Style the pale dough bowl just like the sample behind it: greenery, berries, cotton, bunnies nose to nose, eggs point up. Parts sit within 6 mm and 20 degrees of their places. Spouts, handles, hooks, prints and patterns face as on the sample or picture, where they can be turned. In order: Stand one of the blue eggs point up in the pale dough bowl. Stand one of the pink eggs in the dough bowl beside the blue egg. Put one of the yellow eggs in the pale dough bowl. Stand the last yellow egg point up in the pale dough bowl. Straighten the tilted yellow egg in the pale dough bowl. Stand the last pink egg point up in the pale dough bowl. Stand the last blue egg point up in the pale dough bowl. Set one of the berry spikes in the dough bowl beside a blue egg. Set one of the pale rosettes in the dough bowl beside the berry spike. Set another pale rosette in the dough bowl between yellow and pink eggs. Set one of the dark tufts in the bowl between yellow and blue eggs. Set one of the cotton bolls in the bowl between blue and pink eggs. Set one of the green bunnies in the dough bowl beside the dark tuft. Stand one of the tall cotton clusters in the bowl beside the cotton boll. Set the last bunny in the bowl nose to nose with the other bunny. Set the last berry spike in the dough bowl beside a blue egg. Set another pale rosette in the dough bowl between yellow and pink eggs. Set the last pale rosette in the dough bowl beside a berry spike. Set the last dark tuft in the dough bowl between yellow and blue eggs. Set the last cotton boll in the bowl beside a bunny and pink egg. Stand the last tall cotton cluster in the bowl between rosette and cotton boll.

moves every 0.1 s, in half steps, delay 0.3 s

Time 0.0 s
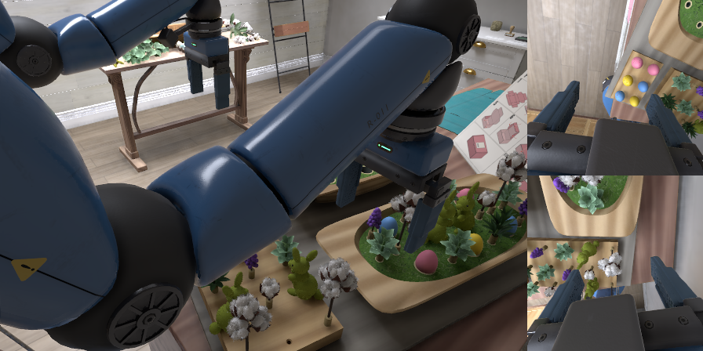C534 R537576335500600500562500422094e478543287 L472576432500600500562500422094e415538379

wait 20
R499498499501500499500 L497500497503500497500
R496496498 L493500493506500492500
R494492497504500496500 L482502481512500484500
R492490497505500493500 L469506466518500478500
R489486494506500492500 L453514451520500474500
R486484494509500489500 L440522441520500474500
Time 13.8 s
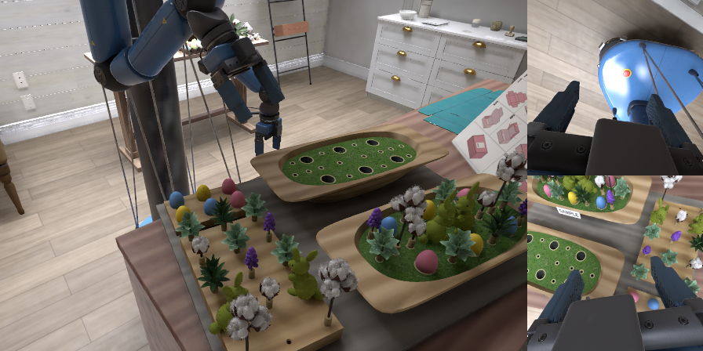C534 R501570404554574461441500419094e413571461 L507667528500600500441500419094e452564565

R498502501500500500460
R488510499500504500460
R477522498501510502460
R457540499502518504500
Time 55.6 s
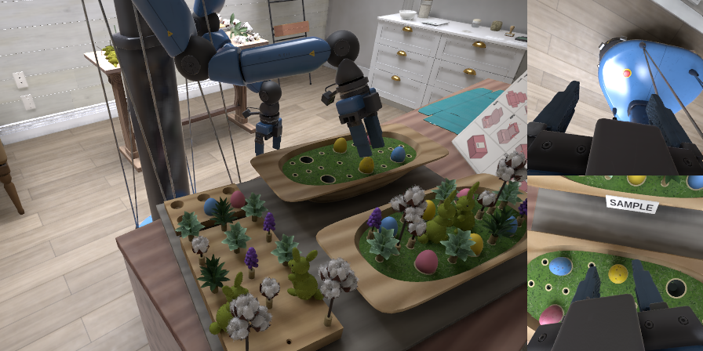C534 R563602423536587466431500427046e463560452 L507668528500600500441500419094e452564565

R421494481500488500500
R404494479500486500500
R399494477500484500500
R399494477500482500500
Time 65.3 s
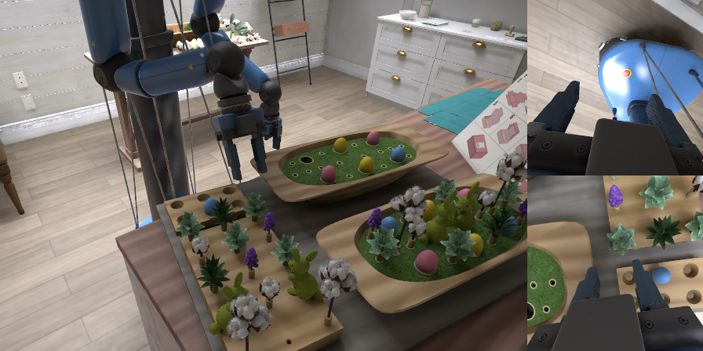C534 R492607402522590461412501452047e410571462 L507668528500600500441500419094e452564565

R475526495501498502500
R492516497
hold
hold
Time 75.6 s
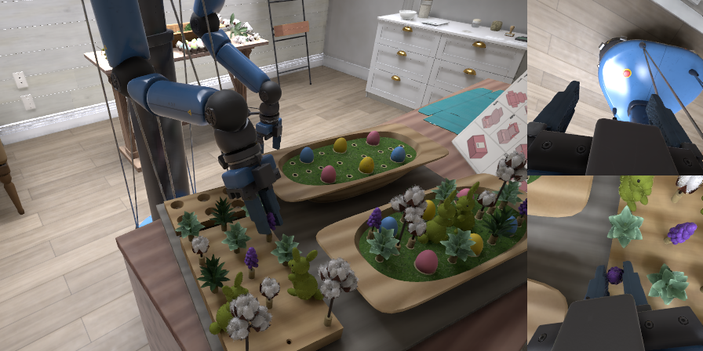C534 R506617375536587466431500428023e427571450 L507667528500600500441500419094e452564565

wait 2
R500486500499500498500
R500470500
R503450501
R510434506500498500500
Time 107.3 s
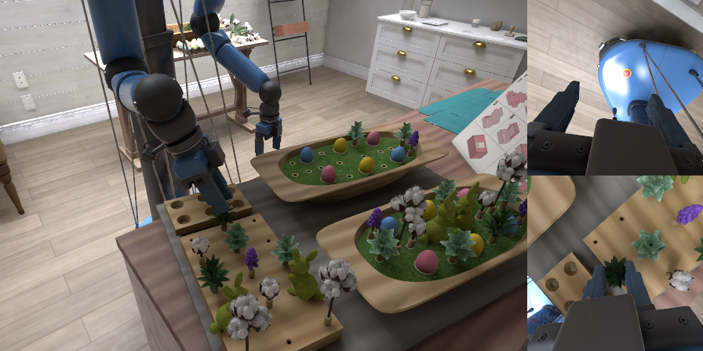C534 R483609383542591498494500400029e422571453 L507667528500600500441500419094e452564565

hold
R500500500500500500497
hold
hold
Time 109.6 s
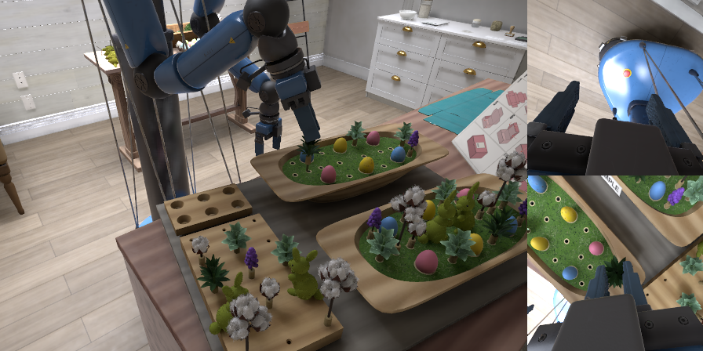C534 R528581405541591495489500401023e444567443 L507667528500600500441500419094e452564565

R588490546500502500500
R589496545
R589506545499502498500
R586516542499504498500
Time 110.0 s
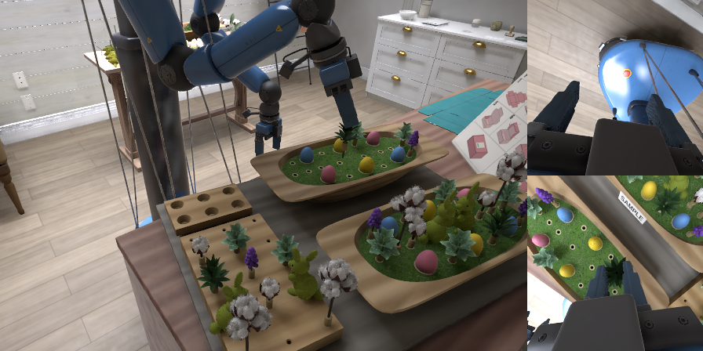C534 R548579415541591495488500401023e457562443 L507667528500600500441500419094e452564565

R572532536
R552544528502502499500
R527542513
R511532504
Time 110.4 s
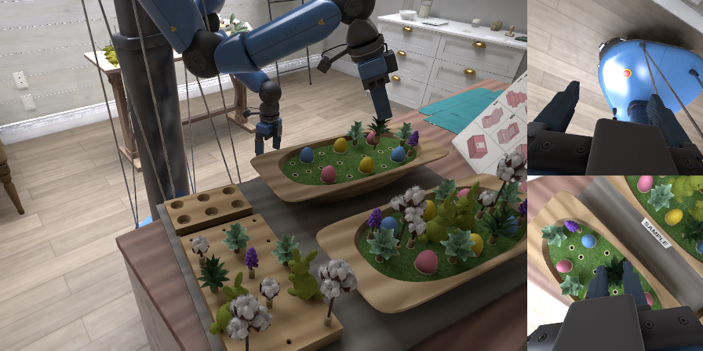C534 R568580425541591493486499401023e471555446 L507668528500600500441500419094e452564565

R500518500
hold
hold
R499500498
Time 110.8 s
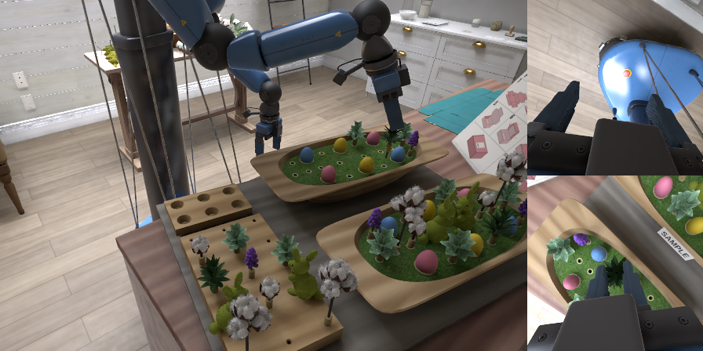C534 R576589429541591494485500401023e474552447 L507668528500600500441500419094e452564565

hold
R499508498
R499514498
R499520498
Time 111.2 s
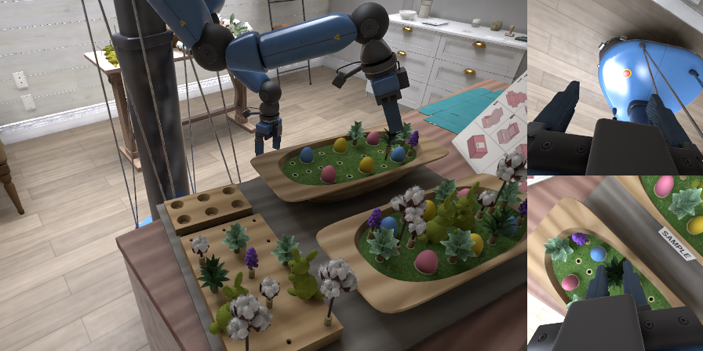C534 R575589429541591494485500401023e474552447 L507668528500600500441500419094e452564565

R499524498
R500526500
R500526500
R500520500
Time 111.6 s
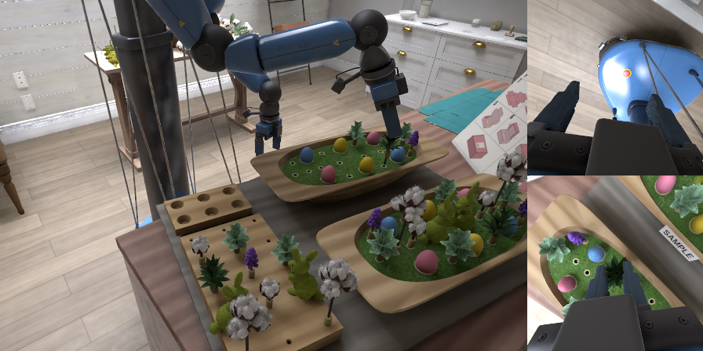C534 R575593428541591494485500401023e474553447 L507667528500600500441500419094e452564565

R500512500500500500516
R500506500
hold
hold
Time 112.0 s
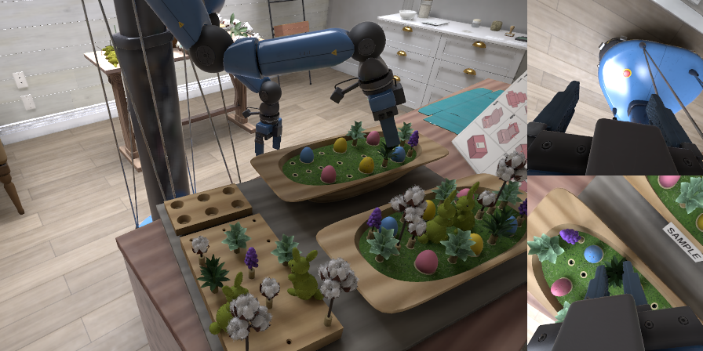C534 R575598428541591494485500401023e473553447 L507668528500600500441500419094e452564565

hold
hold
hold
hold
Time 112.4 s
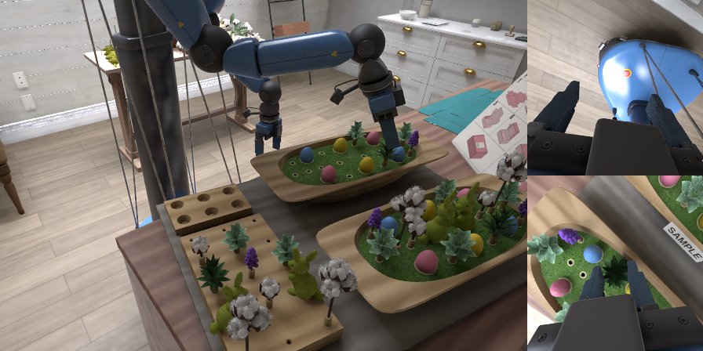C534 R575599428541591494485500401039e473553447 L507668528500600500441500419094e452564565

hold
hold
hold
R500486500
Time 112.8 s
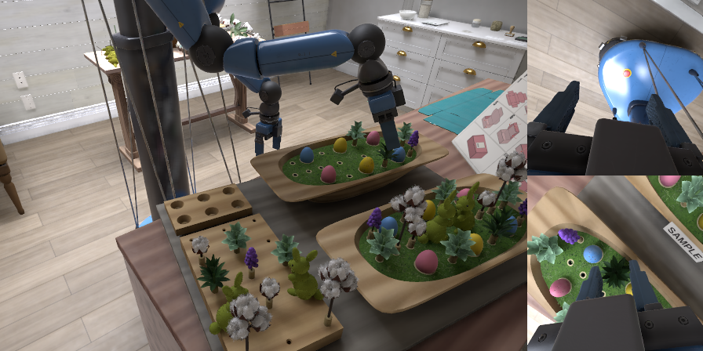C534 R575599428541591494485500401039e473553447 L507668528500600500441500419094e452564565

R496474497
R481468489500502500500
R463470476500506500503
R441478458500510500500
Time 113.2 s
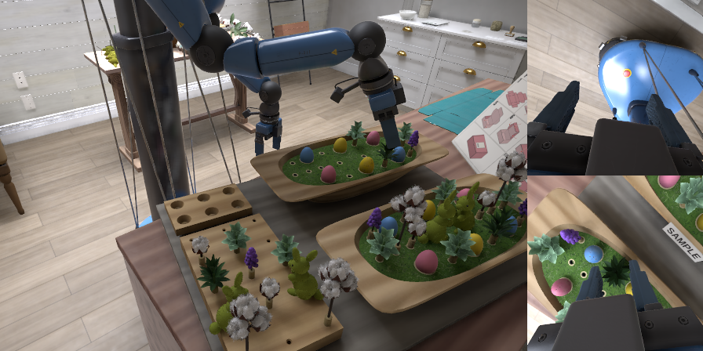C534 R575597428542591494485500401039e473553447 L507668528500600500441500419094e452564565

R423486445500514500500
R415496442500516500500
R412500441500516500500
R412504441498514501500
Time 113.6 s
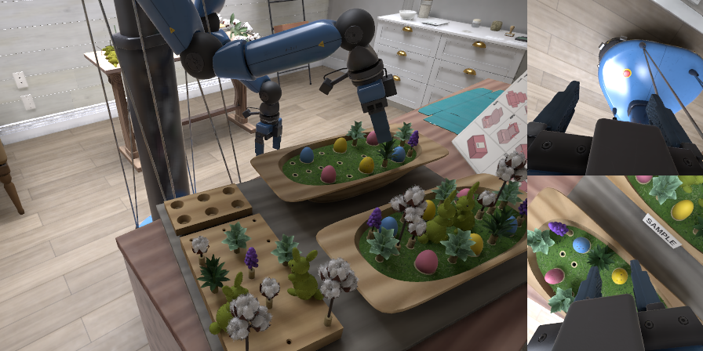C534 R565591422541591491479500402042e468557446 L507668528500600500441500419094e452564565

R414508440498514501500
R414510440500516500500
R412510441501516502500
R412510441501516502500
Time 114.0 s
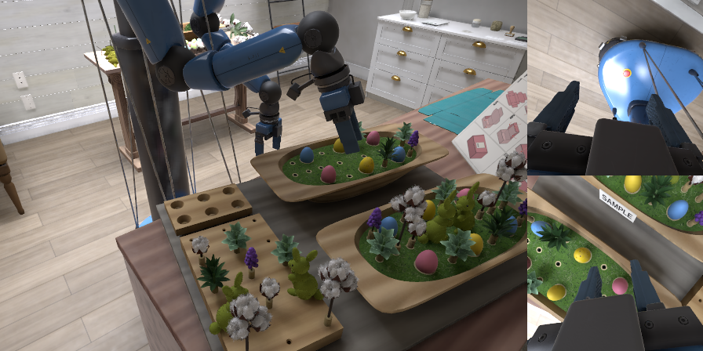C534 R546591409540591486468500405042e454564444 L507667528500600500441500419094e452564565

R414512440500516500500
R414514440498516501500
R414512440498514501500
R415512442500514500500
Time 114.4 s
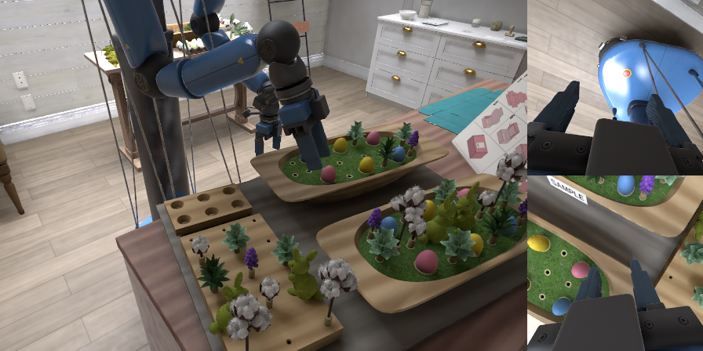C534 R527593395538591482457501410042e442568444 L507667528500600500441500419094e452564565

R415514442500516500500
R412516441498516501500
R414516440498516501500
R415520442500516500500
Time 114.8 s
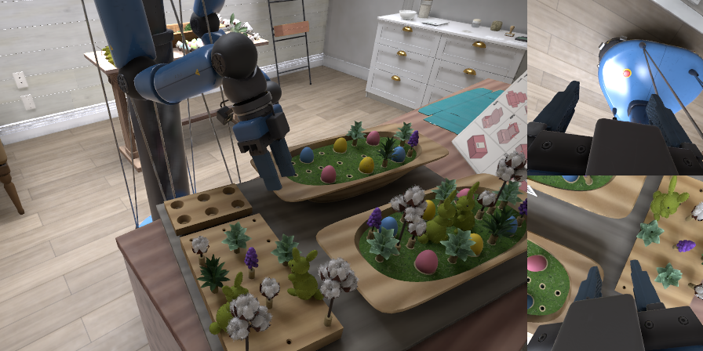C534 R508596382536591478447501415042e432570446 L507667528500600500441500419094e452564565

R416522444500514500500
R420526448499514503500
R429526453499514503500
R452524466
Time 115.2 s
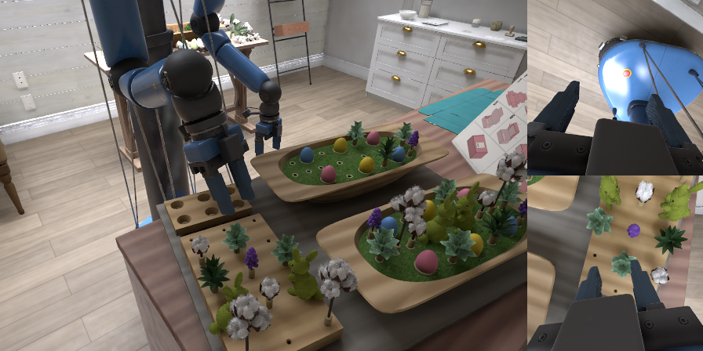C534 R488600369534590474437501422042e426571448 L507667528500600500441500419094e452564565

R476522483500504500500
R492512493
hold
hold
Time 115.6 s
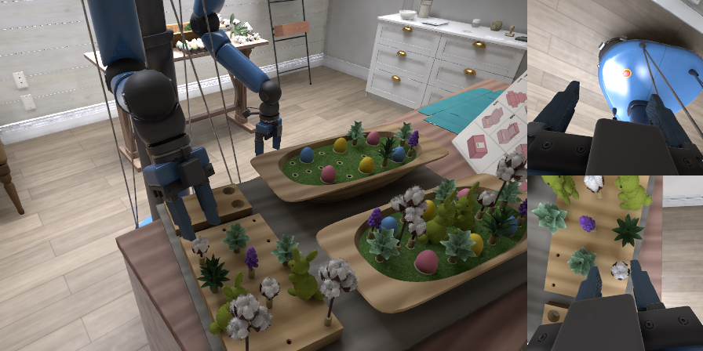C534 R475606360531591471432500427042e424571448 L507667528500600500441500419094e452564565

hold
hold
R500508500500500500497
R500516500
R501528502498502501500
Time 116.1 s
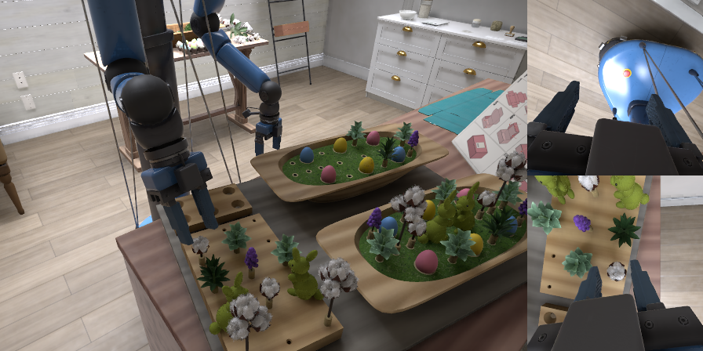C534 R475607360531591471431500427042e424571448 L507668528500600500441500419094e452564565

R501536502
R501530502500500500497
R498520501
R498510501
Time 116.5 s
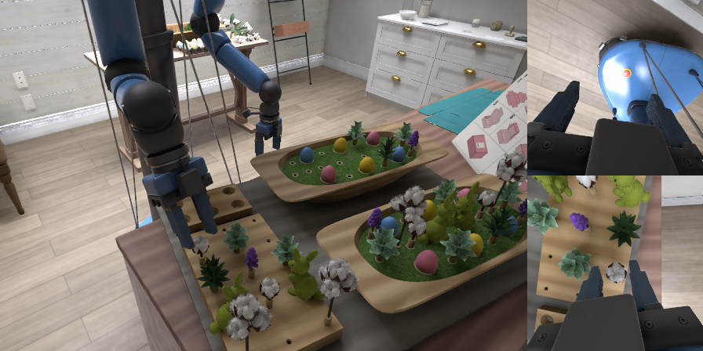C534 R475611360530591471431500428039e424571448 L507667528500600500441500419094e452564565

hold
hold
R500498500500500500497
hold
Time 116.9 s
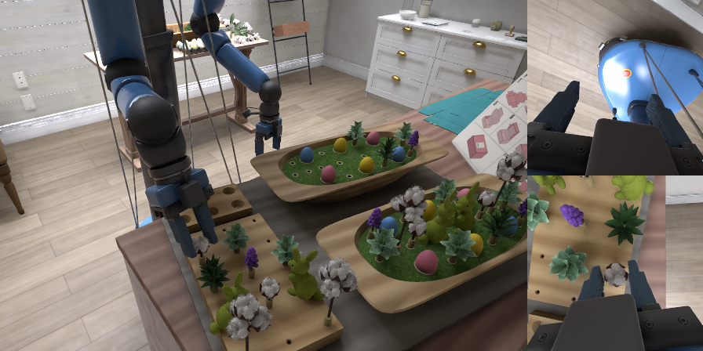C534 R475616360530591471431500428036e423571449 L507667528500600500441500419094e452564565

R500500500500500500497
hold
R500500500500500500497
hold
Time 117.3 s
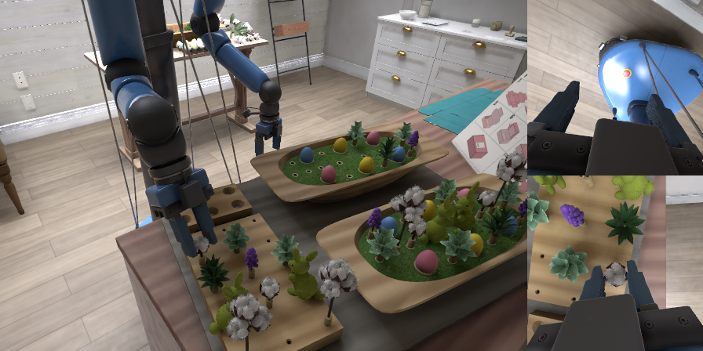C534 R475615360530591471431500428033e423571449 L507668528500600500441500419094e452564565

R500498500500500500497
hold
R500500500500500500497
hold
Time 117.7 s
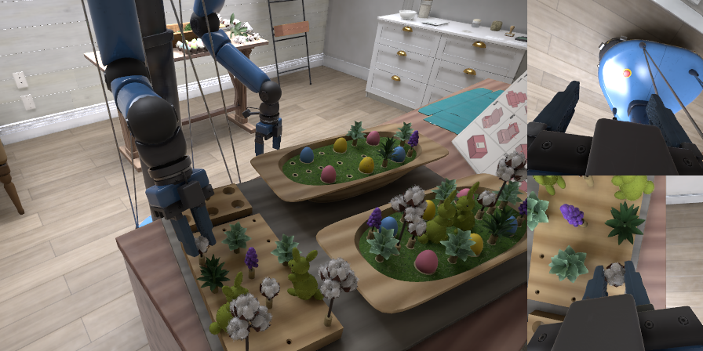C534 R475616360530591471431500428027e423571449 L507667528500600500441500419094e452564565

R500500500500500500497
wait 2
R500498500500500500497
R500496500
R500486500
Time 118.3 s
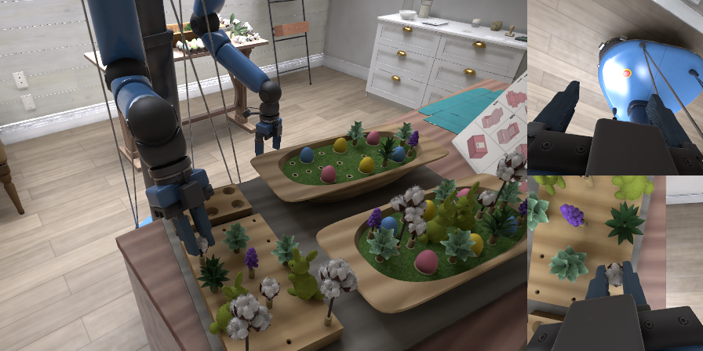C534 R475616360530591471431500428022e423571449 L507667528500600500441500419094e452564565

R500472500
R501452502
R504434504
R518418513
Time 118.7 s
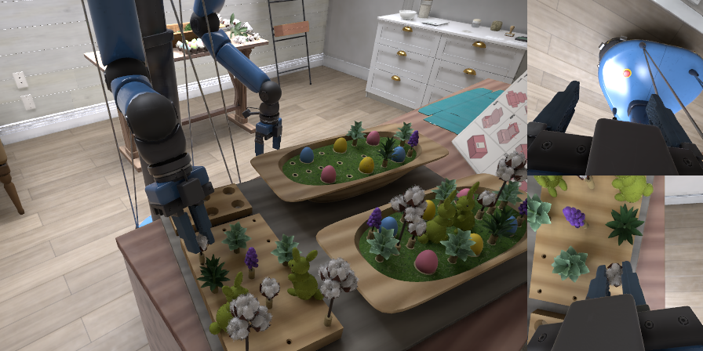C534 R475613360530591471431500428021e423571449 L507667528500600500441500419094e452564565

R533412526
R549422540
R563438554500498500500
R572454560
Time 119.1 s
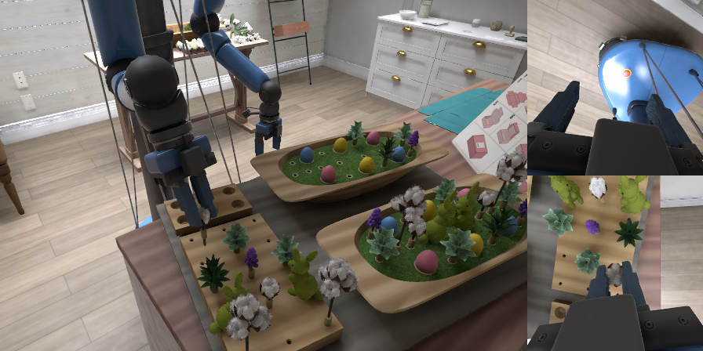C534 R478598362530591470431500428021e425571447 L507667528500600500441500419094e452564565

R579466563502498499500
R581478567502496499500
R581488567
R581494567
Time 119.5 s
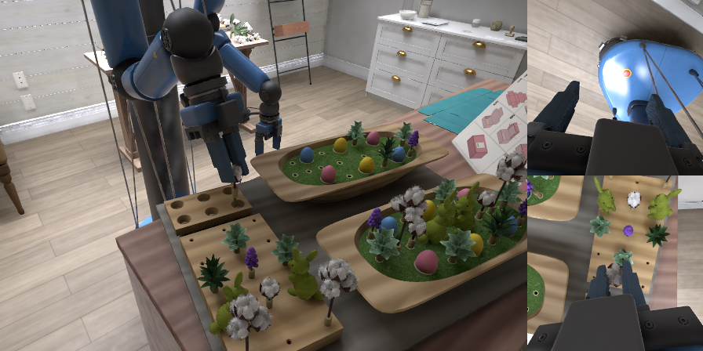C534 R492585374530591471431499427021e429570446 L507668528500600500441500419094e452564565

R581500569500498500500
R583502568
R583506568501496497500
R581508569
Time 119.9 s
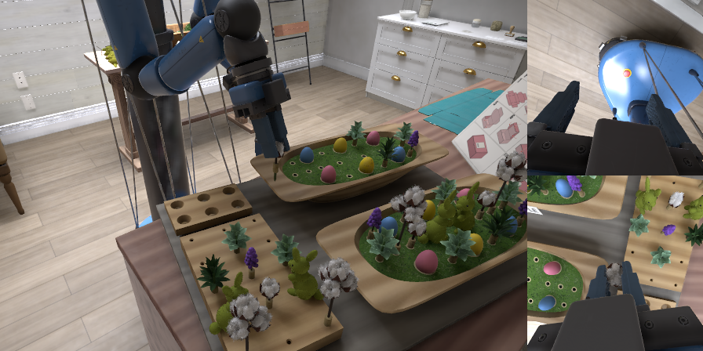C534 R510583389531591471433499426021e434569446 L507667528500600500441500419094e452564565

R581510567
R581510567500498500500
R581512569500496500500
R581512569
